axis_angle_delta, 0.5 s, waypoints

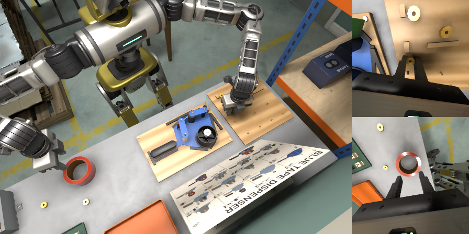R 264 -405 1005, 0 0 -100, -96 29 0, 44. L 447 220 872, 0 -1 -100, 45 89 0, 20. Base. Camera 653 -209 1659, -38 26 -89, 61 79 -3

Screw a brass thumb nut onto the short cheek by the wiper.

right position: 0.0 0.1 -0.1; rotation: 0.12 -0.54 0.83 0.6
left position: 0.0 0.0 5.0; rotation: 0.53 0.51 -0.68 0.6; gripper: 1.4
base: 0.0 0.0 0.0
